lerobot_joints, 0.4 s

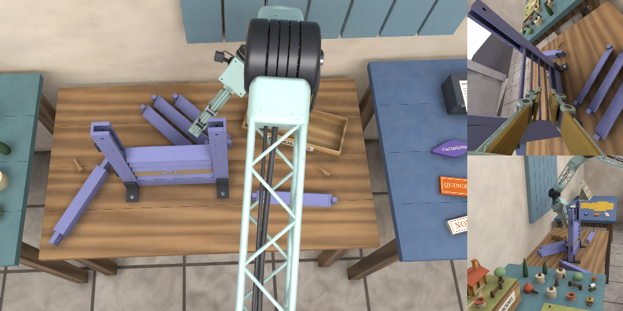R joints 17 65 79 35 79 88, 793 -35 228, -35 70 -63, 66 -29 -69, 20. Torso joints 209. Camera 215 -14 1428, 36 -8 -93, -22 -98 0
{"j1.pos": 17.0, "j2.pos": 64.8, "j3.pos": 78.9, "j4.pos": 34.9, "j5.pos": 79.3, "j6.pos": 88.4, "grip.pos": 11, "t1.pos": 209.2}

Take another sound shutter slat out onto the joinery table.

{"j1.pos": 12.4, "j2.pos": 62.5, "j3.pos": 80.1, "j4.pos": 28.8, "j5.pos": 84.3, "j6.pos": 85.4, "grip.pos": 11, "t1.pos": 209.1}
